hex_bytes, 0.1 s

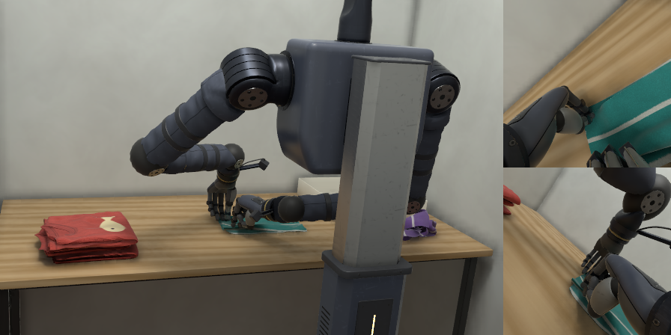R -5 585 1645, -40 82 42, -56 -57 60, 0, tips 21 44 80, 18 48 125, 6 44 74, -10 40 66, -22 39 59. L -31 592 1721, 6 99 -12, 28 -13 -95, 0, tips 14 -47 123, 22 -51 126, 5 -52 124, -13 -47 122, -28 -49 109. Base. Camera 610, 2 24 97, 100 -7 0

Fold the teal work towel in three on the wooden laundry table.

7F780E809800800800FFF800800800800800800800800800800800800800800800800800800800800800FFF800800800800800800800800800800800800800800800800800800
